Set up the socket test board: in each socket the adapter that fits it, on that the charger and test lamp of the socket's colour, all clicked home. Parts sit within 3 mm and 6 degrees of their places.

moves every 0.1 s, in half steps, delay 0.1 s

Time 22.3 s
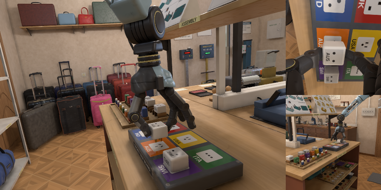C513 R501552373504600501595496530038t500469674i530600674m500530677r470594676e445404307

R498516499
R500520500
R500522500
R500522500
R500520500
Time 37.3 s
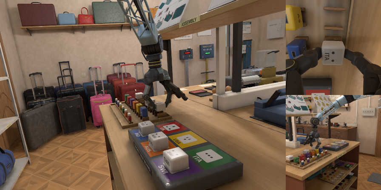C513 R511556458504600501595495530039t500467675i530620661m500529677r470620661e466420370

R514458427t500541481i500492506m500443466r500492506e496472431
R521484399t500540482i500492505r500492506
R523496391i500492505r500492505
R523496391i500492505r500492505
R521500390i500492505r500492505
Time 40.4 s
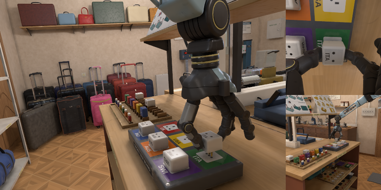C513 R533556355505600501595495530037t500468675i530595676m500529677r470595676e446421309

R500520500
R500522500
R500526500
R500526500
R499532502
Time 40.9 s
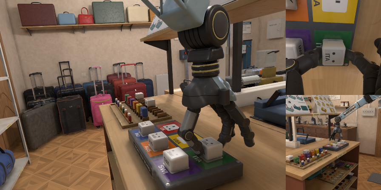C513 R532559355504600501595495530037t500469674i530595676m500529677r470595676e446423310

R502534501
hold
R500520500
R500510500
R500504500
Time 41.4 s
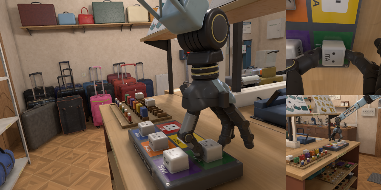C513 R532561355505600501595495530037t500469674i530595676m500529677r470595676e447424310

R500500500
R500498500
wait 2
R500500500t500521493m500467487
Rt500501500m500499500
R500490500t500499500m500500501
R500476504
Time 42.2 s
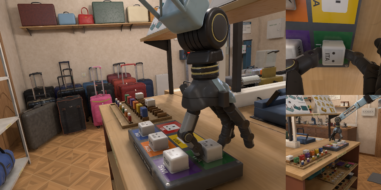C513 R532560355505600501595495530039t500468675i530595676m500530677r470595676e446424310

R496458521t500500499m500499499
R489448544m500499499
R480462575t500497499i500502499m500504499r500502499
R474484597t500491501i500514493m500510501r500515492
R472500606t500489501i500520489m500512500r500517491
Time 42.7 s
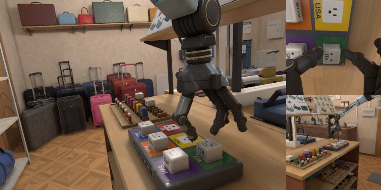C513 R530551363505600501595495530043t500465674i530595676m500531677r470595676e448416311

R472498606i500517490m500509500r500516490
R471498608t500495501i500515489m500505500r500515489
R471498608i500512491r500513490e524502550
R471500608i500509493r500509493
R472500606i500505496r500505496
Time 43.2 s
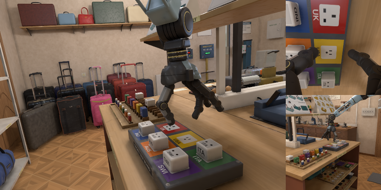C513 R523551391505600501595495530065t500455676i530619661m500543678r470619661e455413324

R472500606
R471498608
R471498608r500501499
R472498606e520508568
R472500606e516510566
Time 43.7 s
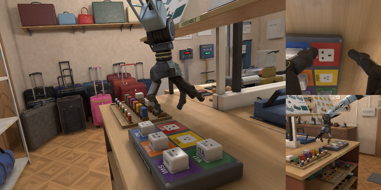C513 R515550422505600501595495530066t500454676i530624658m500543678r470624657e462414344

R472500606e516512571
R471500608
R471498608
R472494606
R470498606
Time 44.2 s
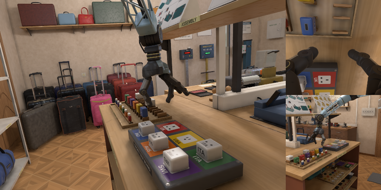C513 R509550447505600501595495530066t500454676i530624657m500543678r470624657e465416360

R469500607
R471500608
R472498606
R473498607e494522584
R472498606
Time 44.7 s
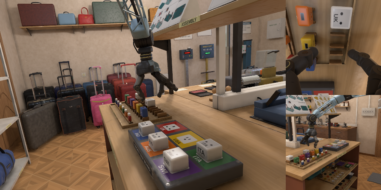C513 R501550475504600501595496530066t500454676i530624657m500543678r470624657e466419383

R470500606
R471498608
R471498608
R470498606500500500500
R472498606
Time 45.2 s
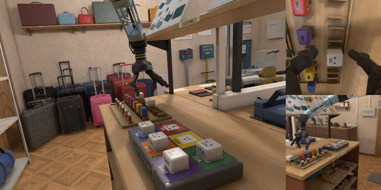C513 R494550503504600501595496530066t500454676i530624657m500543678r470624657e462424406

R472498606
R471500604
R473502598
R477504587
R484512559
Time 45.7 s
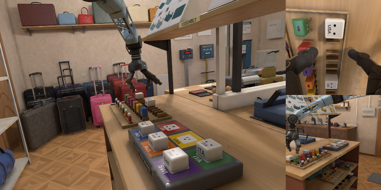C513 R487550531504600501595496530066t500454676i530624657m500543678r470624657e453430431

R492518530
R499512511
hold
hold
hold
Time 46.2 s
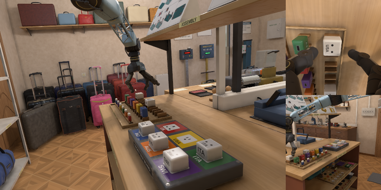C513 R485553539504600501595496530066t500454676i530624657m500543678r470624657e447434440

R499510497t500502500m500499500
R499522497t500505500m500495500
R498532499
R498534499t500505500m500495500
R498530499t500505500m500495500
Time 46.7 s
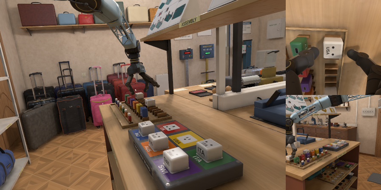C513 R485557539504600501595496530058t500458676i530624657m500539678r470624657e446438441

R498524499t500505500m500495500
R500512500t500505500m500495500
R502504501t500505500m500495500
Rt500505500m500495500
R500498500t500505500m500495500
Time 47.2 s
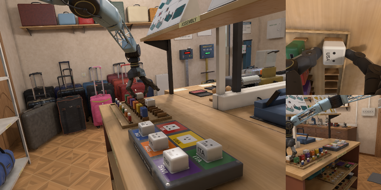C513 R485562539504600501595496530047t500463676i530624657m500533678r470624657e444440442

R500488500t500501500m500499500
R501470498t500516495i500497503m500476492r500496503
R503442495t500531488i500493506m500455478r500494505
R504422487t500541480m500442465r500492506
R510422458t500540481i500492506m500444466r500492506
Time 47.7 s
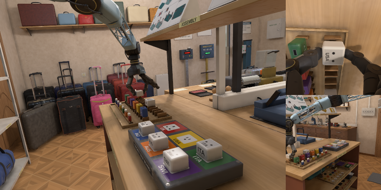C513 R485556539505600501595495530039t500467676i530622660m500530677r470621659e447436440

R520436425t500540481i500492506m500443466r500492506
R525462401i500492506r500492505
R528482391t500539482i500492505m500442466r500492505
R528498391i500492505r500492505
R528504389i500493504r500493504
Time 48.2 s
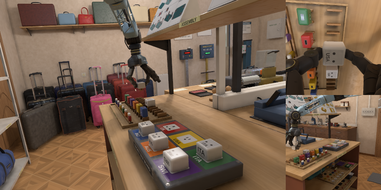C513 R490542517505600501595495530038t500468675i530608670m500530677r470608668e461420414

R528506389i500493504r500493504e526488403
R528504389i500494503r500493504e521488403
R528504391e518490411
R528504391i500496502r500495503e513488411
R528504389i500496502r500495503e510488413
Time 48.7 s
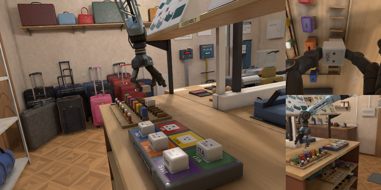C513 R496543491505600501595495530038t500468675i530600674m500530677r470599674e465417394

R528504389e505488409
R528506391
R528506391
R530502390
R528504389
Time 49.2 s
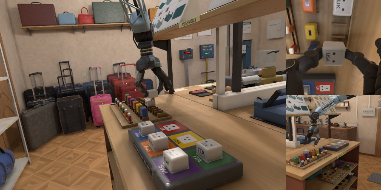C513 R504545463504600501595495530038t500468675i530596676m500530677r470595677e466414370

R528504391
R528506391
R528506391497500501500e486498421
R528504391
R528504391
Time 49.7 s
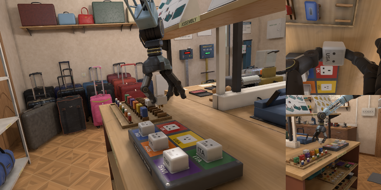C513 R511546434504600501595496530038t500468675i530596676m500530677r470594677e463411349

R528506391
R528504391
R528504391
R528504391
R529506392e472508435
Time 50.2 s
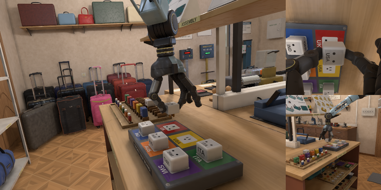C513 R518547402504600500595496530038t500468675i530596676m500530677r470594677e456410328

R528508398
R522512411
R513516442
R505520471
R502514492
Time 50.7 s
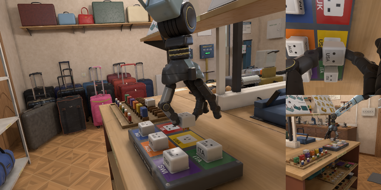C513 R524550381504600501595496530038t500468675i530596676m500530677r470594677e452413318

hold
hold
hold
R499504502501500498500
R499508502
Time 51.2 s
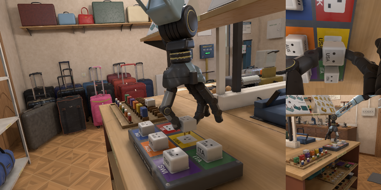C513 R524552380504600501595496530038t500468675i530596676m500530677r470594677e452415318

R498514499503500499500
R500518500
R500522500
R499520502
R499520502
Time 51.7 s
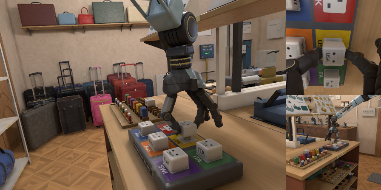C513 R524557380505600502595495530038t500468675i530596676m500530677r470594677e452418318

R500522500
R500524500
R500528500
R500530500
R500536500
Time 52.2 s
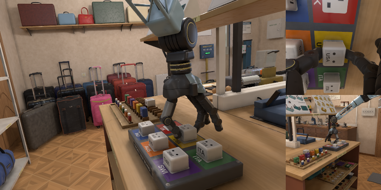C513 R524559380505600502595495530038t500469674i530596676m500530677r470594677e452420319

R500534500
hold
R500516500
R500506500
R500502500
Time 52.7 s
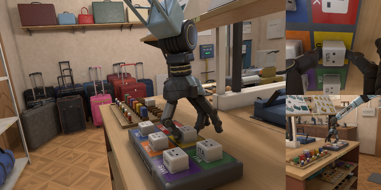C513 R524560380505600502595495530038t500468674i530596676m500530677r470594677e452421319

R500500500
hold
R500500500
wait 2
Rt500521493m500467488
Rt500499500m500499500
R500490500m500500501
R498476504m500501500
R494456521t500500499
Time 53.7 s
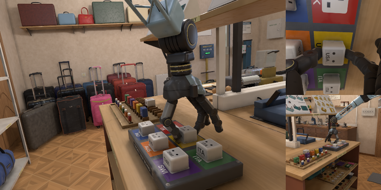C513 R524559380505600502595495530043t500466675i530596676m500532678r470594677e452419319

R488446546
R483462579t500496500i500502499m500503499r500502499e517474533
R479486601t500491501i500515492m500509500r500516491e524496550
R475498613t500489502i500520488m500511501r500520488e529502563
R476498611i500520486r500520488e529504568
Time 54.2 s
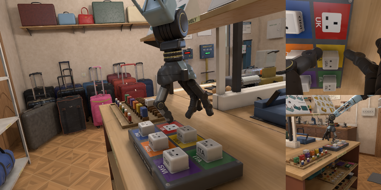C513 R520551398505600502595495530052t500461675i530604672m500537677r470602673e457414328

R476494611i500514489r500514490e526502569
R473500612i500510492m500502500r500511492e523506570
R473498612i500506495r500507494e524504577
R473500612i500503497e522510578
R474496610500500500500r500502498e518510576
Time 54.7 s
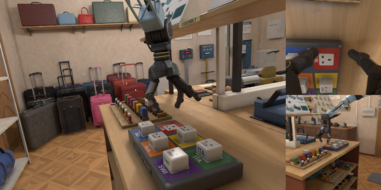C513 R515550424505600501595495530065t500455676i530623658m500543678r470622659e462414343

R476496611i500501499
R474500610r500501499
R475498613
R473498612
R474498610500500500500
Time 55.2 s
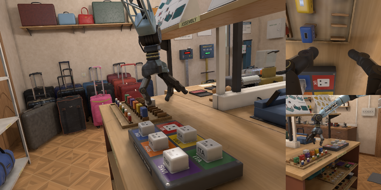C513 R508550453504600501595495530065t500455676i530624657m500543678r470624657e466417364

R474498610
R477496609e497522586
R478500603
R478506589
R486510564
